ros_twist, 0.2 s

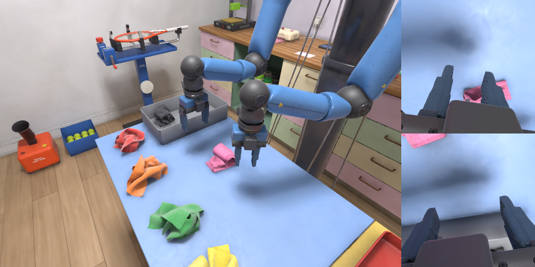R 496 -190 119, 0 -1 -100, 100 0 0, 82. L 475 68 115, 4 4 -100, 79 -61 1, 40. Base. Camera 850 402 607, -42 -66 -62, -83 56 -3

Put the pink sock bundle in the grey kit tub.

right_twist: {linear: {x: -0.062, y: 0.098, z: -0.022}, angular: {x: 0.03, y: 0.00, z: -0.01}}
right_gripper: {position: 0.087}
left_twist: {linear: {x: 0.010, y: 0.121, z: 0.016}, angular: {x: 0.12, y: -0.10, z: -0.60}}
left_gripper: {position: 0.040}
cmd_vel: {linear: {x: 0.000, y: 0.000}, angular: {z: 0.00}}
